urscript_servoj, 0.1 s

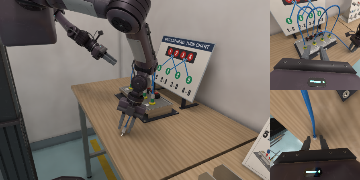R joints 76 49 -121 93 -60 4 81, 334 -270 30, -33 6 -94, 74 -60 -29, 32. L joints 68 65 -112 135 8 -41 70, 426 69 232, 67 -47 -58, -57 -82 0, 32. Torso joints 900. Base. Camera 55 -902 478, 43 82 -37, 89 -46 0
servoj([1.3192, 0.8525, -2.1052, 1.6170, -1.0523, 0.0726, 1.4055]) # right
rq_move(182) # right
servoj([1.1787, 1.1358, -1.9590, 2.3537, 0.1379, -0.7097, 1.2191]) # left
rq_move(182) # left
set_torso([0.900])
set_base([0.000, 0.000, 0.0000])

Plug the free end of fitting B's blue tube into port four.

servoj([1.3120, 0.8487, -2.1046, 1.6129, -1.0466, 0.0685, 1.4066]) # right
servoj([1.1784, 1.1362, -1.9595, 2.3539, 0.1388, -0.7094, 1.2184]) # left
set_base([0.000, 0.000, 0.0002])
